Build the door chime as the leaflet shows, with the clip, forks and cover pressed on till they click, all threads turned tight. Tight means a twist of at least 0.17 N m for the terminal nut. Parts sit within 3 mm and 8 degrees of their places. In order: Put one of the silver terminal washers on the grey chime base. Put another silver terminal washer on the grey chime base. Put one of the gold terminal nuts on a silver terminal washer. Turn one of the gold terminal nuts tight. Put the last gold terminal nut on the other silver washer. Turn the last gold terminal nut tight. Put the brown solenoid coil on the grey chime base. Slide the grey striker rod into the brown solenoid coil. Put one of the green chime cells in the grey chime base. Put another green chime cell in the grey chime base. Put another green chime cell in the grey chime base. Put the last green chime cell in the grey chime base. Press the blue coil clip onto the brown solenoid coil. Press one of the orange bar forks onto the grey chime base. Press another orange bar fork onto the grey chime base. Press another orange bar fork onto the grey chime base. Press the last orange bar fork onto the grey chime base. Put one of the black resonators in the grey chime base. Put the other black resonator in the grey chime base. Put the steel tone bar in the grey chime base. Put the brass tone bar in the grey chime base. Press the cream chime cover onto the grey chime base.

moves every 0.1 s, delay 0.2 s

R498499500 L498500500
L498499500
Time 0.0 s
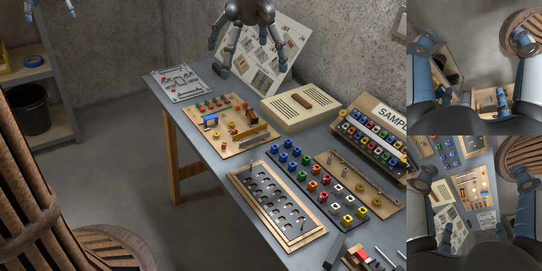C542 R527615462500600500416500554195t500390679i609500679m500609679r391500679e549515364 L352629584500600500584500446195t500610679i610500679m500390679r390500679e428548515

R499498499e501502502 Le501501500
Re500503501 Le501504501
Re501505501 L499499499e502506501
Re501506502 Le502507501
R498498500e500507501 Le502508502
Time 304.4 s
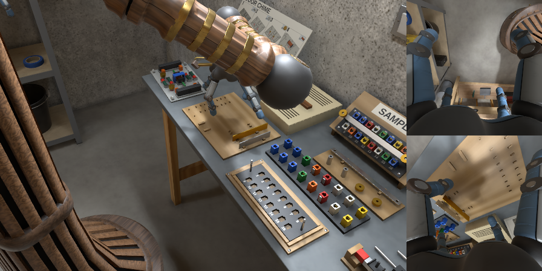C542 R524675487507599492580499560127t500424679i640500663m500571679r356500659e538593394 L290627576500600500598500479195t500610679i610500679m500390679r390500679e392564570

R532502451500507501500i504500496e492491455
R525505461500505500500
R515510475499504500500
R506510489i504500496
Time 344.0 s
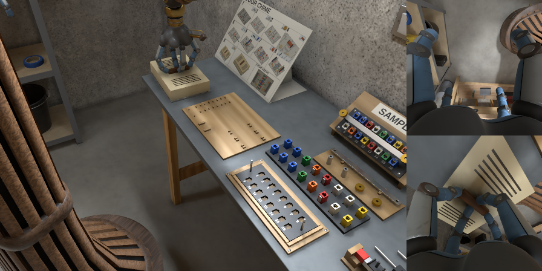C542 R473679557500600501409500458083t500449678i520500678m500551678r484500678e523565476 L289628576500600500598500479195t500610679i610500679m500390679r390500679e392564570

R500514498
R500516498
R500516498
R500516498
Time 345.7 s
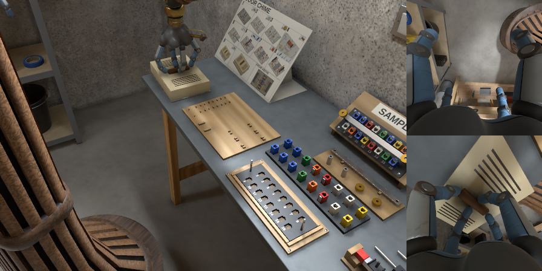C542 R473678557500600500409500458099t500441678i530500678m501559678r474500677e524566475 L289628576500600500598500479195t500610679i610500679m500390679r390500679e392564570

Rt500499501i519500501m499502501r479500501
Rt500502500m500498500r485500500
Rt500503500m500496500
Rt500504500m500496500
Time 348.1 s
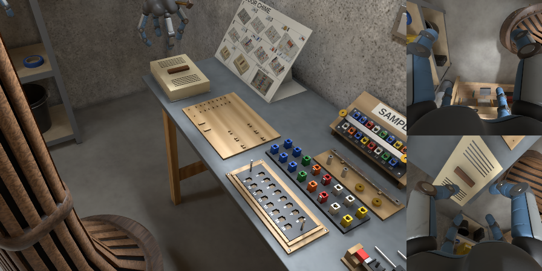C542 R462646551500600500409500458097t500442679i558500679m500559679r442500678e528547475 L289628576500600500598500479195t500610679i610500679m500390679r390500679e392565570

hold
hold
hold
hold
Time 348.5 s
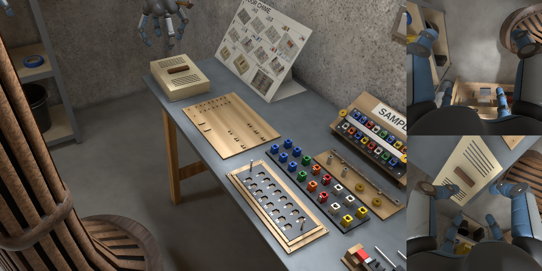C542 R462646551500600500409500458097t500442679i558500679m500559679r442500678e528547475 L289628576500600500598500479195t500610679i610500679m500390679r390500679e392565570

hold
hold
hold
hold
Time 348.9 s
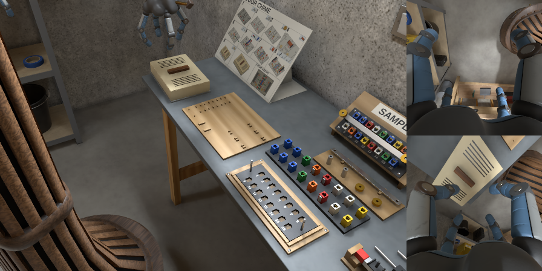C542 R462646551500600500409500458097t500442679i558500679m500559679r442500678e528547475 L289628576500600500598500479195t500610679i610500679m500390679r390500679e392565570

done
